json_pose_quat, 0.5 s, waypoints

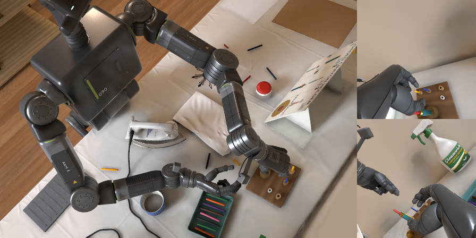R 543 58 119, 40 92 0, 92 -40 -1, 35, tips 15 22 124, 24 72 125, 6 72 125, -10 40 66, -22 39 60. L 651 122 178, -3 6 -100, -90 -44 0, 18, tips 15 -23 124, 15 -68 126, 6 -44 75, -10 -40 66, -21 -39 60. Base. Camera 794 -282 1270, -41 29 -86, 75 65 -14
{"right": {"position": [0.543, 0.058, 0.119], "rotation": [0.389, -0.593, -0.384, -0.591], "gripper": 0.035, "thumb": [0.015, 0.022, 0.124], "index": [0.024, 0.072, 0.125], "middle": [0.006, 0.072, 0.125], "ring": [-0.010, 0.040, 0.066], "little": [-0.022, 0.039, 0.060]}, "left": {"position": [0.651, 0.122, 0.178], "rotation": [0.016, -0.847, 0.530, 0.029], "gripper": 0.018, "thumb": [0.015, -0.023, 0.124], "index": [0.015, -0.068, 0.126], "middle": [0.006, -0.044, 0.075], "ring": [-0.010, -0.040, 0.066], "little": [-0.021, -0.039, 0.060]}, "base": [0.000, 0.000, 0.000]}

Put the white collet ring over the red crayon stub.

{"right": {"gripper": 0.036, "thumb": [0.015, 0.021, 0.124], "ring": [-0.009, 0.040, 0.066], "little": [-0.021, 0.040, 0.060]}, "left": {"position": [0.658, 0.117, 0.125], "rotation": [0.020, -0.883, 0.468, 0.036], "gripper": 0.008, "thumb": [0.015, -0.029, 0.124], "index": [0.015, -0.062, 0.125], "middle": [0.006, -0.044, 0.073], "little": [-0.021, -0.039, 0.058]}}
